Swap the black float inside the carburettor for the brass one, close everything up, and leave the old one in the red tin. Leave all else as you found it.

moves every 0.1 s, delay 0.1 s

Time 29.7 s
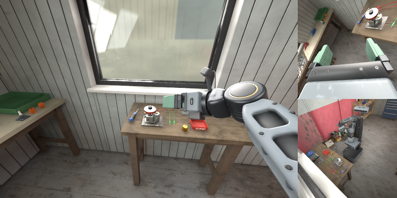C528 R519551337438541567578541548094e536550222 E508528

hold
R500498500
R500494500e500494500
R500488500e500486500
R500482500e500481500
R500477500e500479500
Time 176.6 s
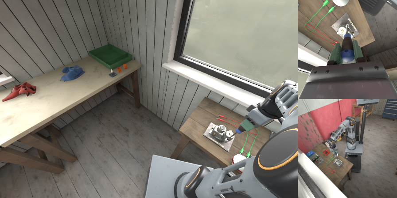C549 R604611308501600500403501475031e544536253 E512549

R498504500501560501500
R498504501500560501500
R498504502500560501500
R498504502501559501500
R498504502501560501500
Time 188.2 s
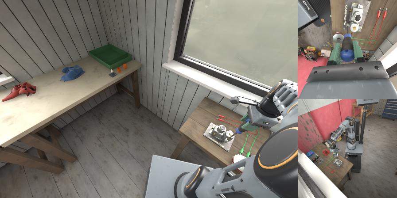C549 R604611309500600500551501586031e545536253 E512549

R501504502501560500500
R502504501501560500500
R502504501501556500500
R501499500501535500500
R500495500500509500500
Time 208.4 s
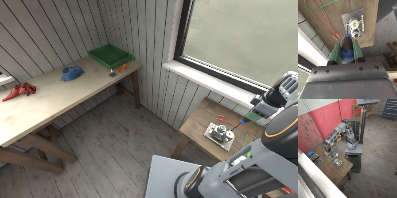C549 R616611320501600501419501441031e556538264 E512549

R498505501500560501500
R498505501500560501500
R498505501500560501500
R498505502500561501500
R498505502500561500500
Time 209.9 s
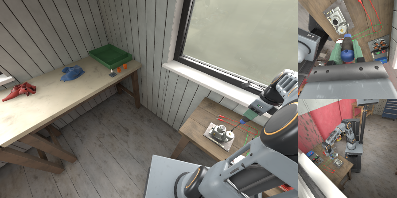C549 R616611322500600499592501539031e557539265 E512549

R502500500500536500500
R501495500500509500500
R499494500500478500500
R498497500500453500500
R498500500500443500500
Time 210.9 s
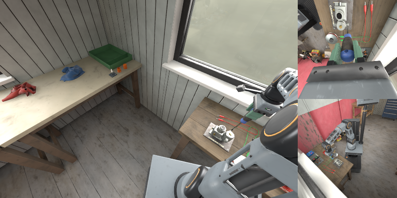C549 R615609321500600499543500590031e556539264 E512549

R500500498499441500500
R500500498499441500500
R500500498500441500500
R501500498500441500500
R502500498500441500500
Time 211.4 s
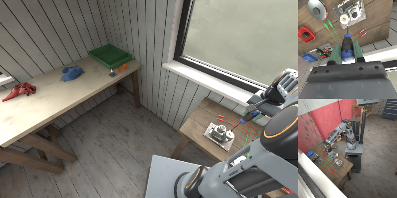C549 R615610320501600500437501578031e555538264 E512549

R502500499500441500500
R502500499500440500500
R502500500500441500500
R502500500500441500500
R501500501500441499500
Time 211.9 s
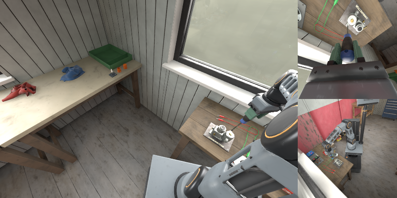C549 R616610320500600500403500477031e555538264 E512549

R501499501500441499500
R502499501500441500500
R502500501500441500500
R501501502500444500500
R500505501500466500500
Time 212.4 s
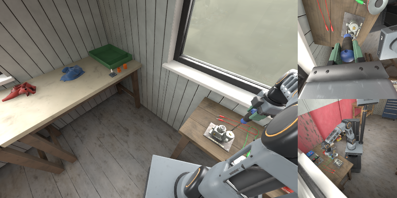C549 R617610320500600501478501402031e556539264 E512549

R500509501500488500500
R500506500
hold
R500505500
hold
R500505500500505500500
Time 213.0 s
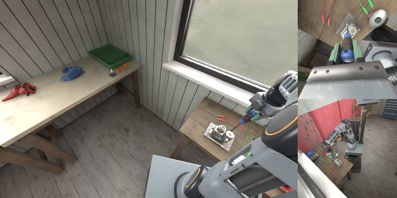C549 R617611321500600501510501400031e557539265 E512549

R500505499500526500500
R499505499500547500500
R499505499500557500500
R499505499500560500500
R498505499500561501500
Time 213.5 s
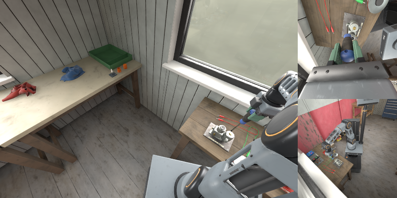C549 R617611320501600501453501412031e556539264 E512549

R498505499500560501500
R497505500500560501500
R497505500500561501500
R498505501500560501500
R498505501500560501500
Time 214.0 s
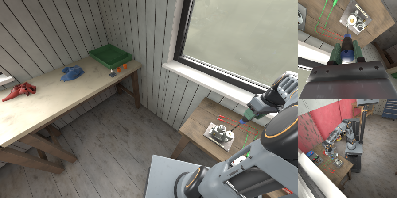C549 R616611320502600500400502505031e555538264 E512549

R498505502500560501500
R498505502500560501500
R499505502501561501500
R499505502501560501500
R500505503501560501500
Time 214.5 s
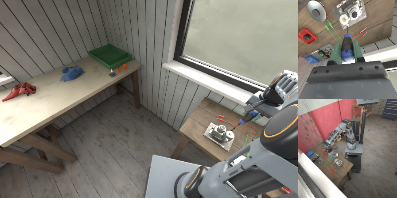C549 R615611321501600499461501592031e555538264 E512549

R500505503500560501500
R501505502501561501500
R501505501501560500500
R502505501501560500500
R502505501501560501500
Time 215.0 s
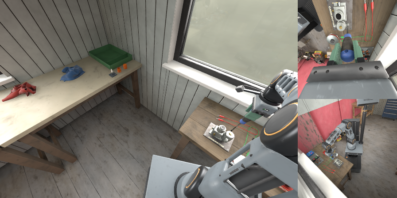C549 R615611322500600499566501575031e556539265 E512549

R502505501501561500500
R502504501500556500500
R501500501500536500500
R501495500501509500500
R499494500501478500500
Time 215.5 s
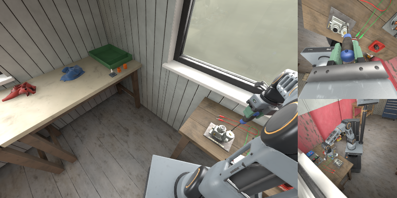C549 R616611322499600499599501489031e557539265 E512549

R498497500500454500500
R498500500499443500500
R498500499499441500500
R498499499500441500500
R499500499500441500500
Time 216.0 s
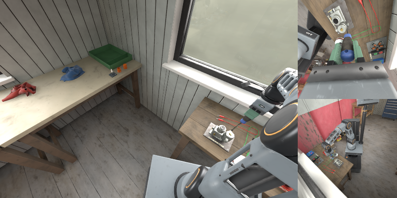C549 R615610322500600499577501563031e556539265 E512549

R499500498500441500500
R499500498500441500500
R500499498500442500500
R500500498500441500500
R500500498499441500500
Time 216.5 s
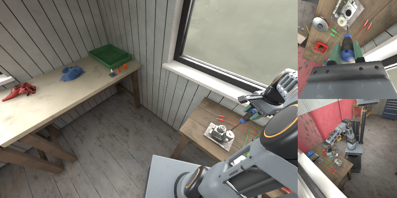C549 R615610321501600500477500597031e555538264 E512549

R501500498499441500500
R502500499500441500500
R502500499500441500500
R502500499500441500500
R502500500500440500500
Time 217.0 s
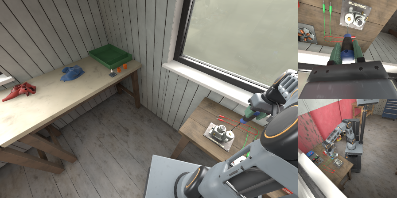C549 R615610320501600500402501522031e555538264 E512549

R502500500500441500500
R502500500500441500500
R501499501500441500500
R501499502500441499500
R501500502500440499500
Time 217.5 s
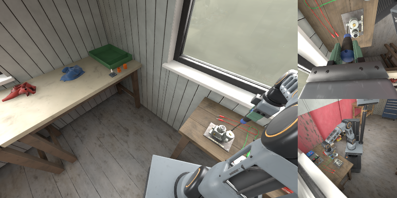C549 R616610320500600501438500422031e556539264 E512549

R501501502500445500500
R501505501500466500500
R500508500
R500506499
R500505500500500500500
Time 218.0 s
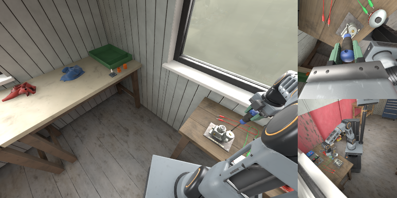C549 R617611321500600501509501400031e557539265 E512549

hold
hold
R500505499500525500500
R499505498500550501500
R499505498500560501500
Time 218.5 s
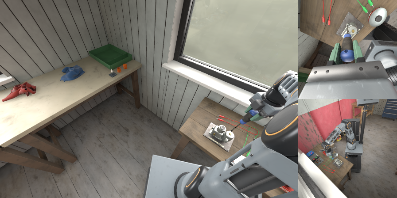C549 R617611321500600501495501400031e557539265 E512549

R498505499500560501500
R498505499500561501500
R498505499500561501500
R498505500500560501500
R497505501500560501500
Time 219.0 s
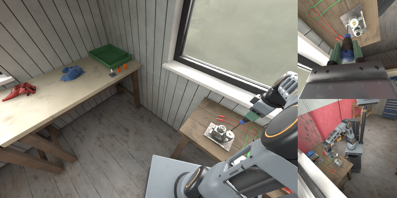C549 R616611320501600501408501461031e556538264 E512549

R497505501500560501500
R498505501500560501500
R498505502500560501500
R498505502500561501500
R499505502501561501500
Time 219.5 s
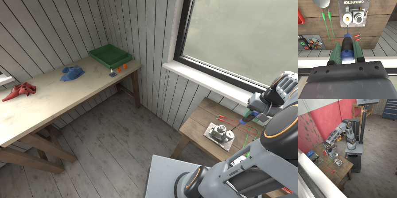C549 R615611320501600499424501565031e555538264 E512549

R500505502501560501500
R500505503501560501500
R500505503500560500500
R501505502501560500500
R502505501501560501500
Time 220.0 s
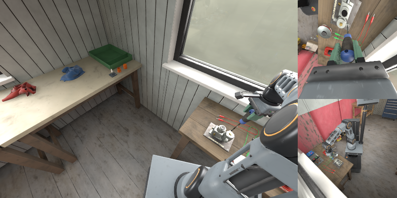C549 R615611321501600499527501596031e556539265 E512549

R502505501501561501500
R502505501500560500500
R502505501500560500500
R502504500500557500500
R501500500500536500500
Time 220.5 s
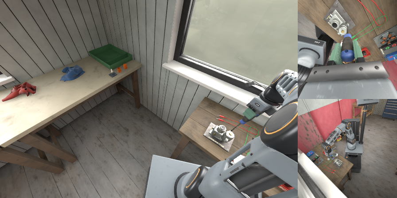C549 R616611322499600499598501518031e557539266 E512549

R500495500500509500500
R499494500500478500500
R498497500500453500500
R498500500500443500500
R498500500500442500500
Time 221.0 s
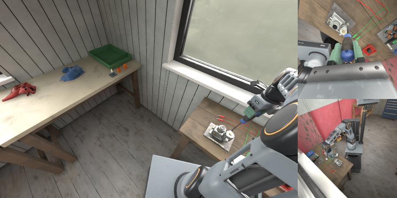C549 R616610322499600499597501524031e556539265 E512549

R498499499500441500500
R499499498500441500500
R499500498500441500500
R499500498500441500500
R500500498500441500500
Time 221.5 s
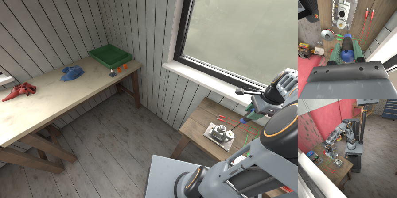C549 R615610321500600499521501598031e555539264 E512549

R500500498499441500500
R501500498499441500500
R501500498500440500500
R502500498500441500500
R501500499500442500500
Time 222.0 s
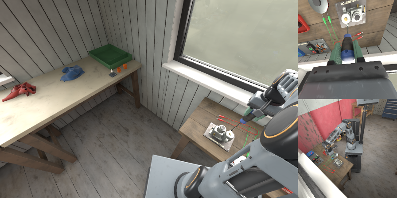C549 R615610320501600500421501561031e555538263 E512549

R502500500500441500500
R502500500500441500500
R502500500500441500500
R502499500500441500500
R502499501500441499500
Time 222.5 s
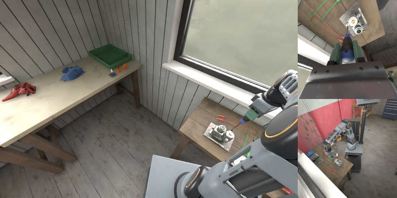C549 R616610320500600501410500456031e555538264 E512549

R501500501500441499500
R501500502500441500500
R501500502500445500500
R501505501500465500500
R500509500
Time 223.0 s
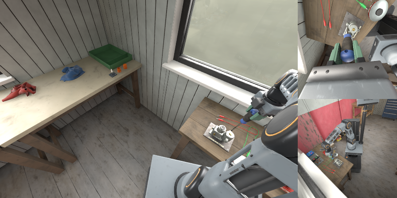C549 R617610321500600501498501400031e556539264 E512549

R500507500500498500500
hold
hold
R500505499500526500500
R499505498500551500500
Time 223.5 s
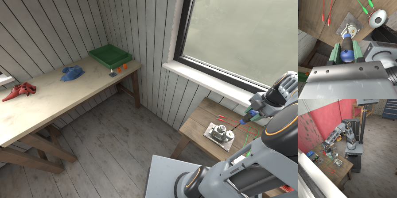C549 R617611321500600501510501400031e557539265 E512549

R499505498500559500500
R498505499500560501500
R498505499500560501500
R498505500500560501500
R498505500500561501500
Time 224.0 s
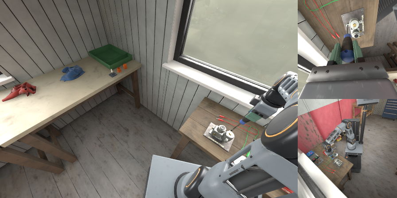C549 R616611320501600501419501441031e556538264 E512549

R498505501500560501500
R497505501500560501500
R498505501500560501500
R498505502500561501500
R498505502500561501500
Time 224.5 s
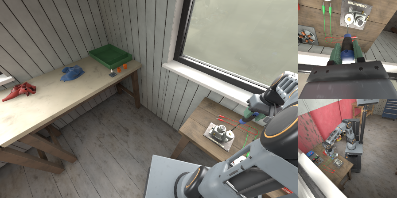C549 R615611320501600500412501547031e555538264 E512549

R499505502501560501500
R499505502501560501500
R500505503501560501500
R500505503500561501500
R501505502501560501500
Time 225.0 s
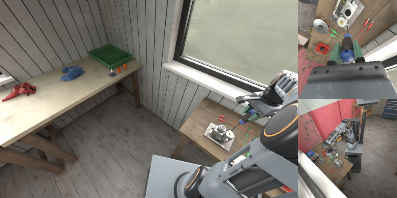C549 R615611321501600499504501600031e556539265 E512549

R501505501501560500500
R502505501501561500500
R502505501501561501500
R502505501501560501500
R502504501500556500500
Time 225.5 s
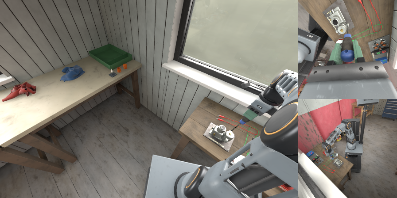C549 R616612322500600499592501539031e557539265 E512549

R501500501500535500500
R500495500500509500500
R499494500501478500500
R498497500500453500500
R498500500500443500500
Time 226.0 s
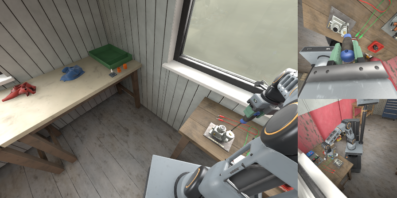C549 R616610322499600500600501503031e557539265 E512549

R498500500500441500500
R498499499500441500500
R499500499500441500500
R499500498500442500500
R499499498500442500500
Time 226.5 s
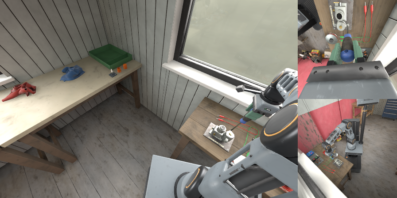C549 R615610322500600499542501591031e556539265 E512549

R500499498500441500500
R501500498499441500500
R501501498499441500500
R501500498500441500500
R501500498500441500500
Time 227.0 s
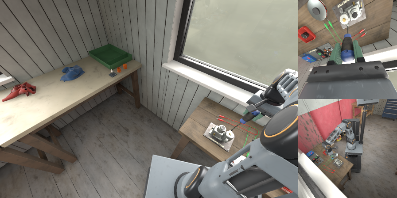C549 R615610320500600499437501578031e555538264 E512549

R501500498500441500500
R502500499500440500500
R502499500500441500500
R502500501500441500500
R502500501500441500500
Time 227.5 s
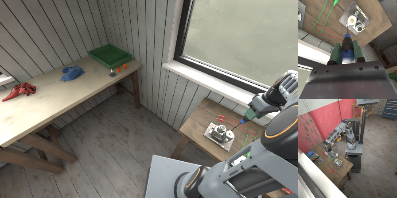C549 R616610320500600500403500477031e555538264 E512549

R502500501500441500500
R501500501500441500500
R501499501500441500500
R501500502501445500500
R501505501501466500500
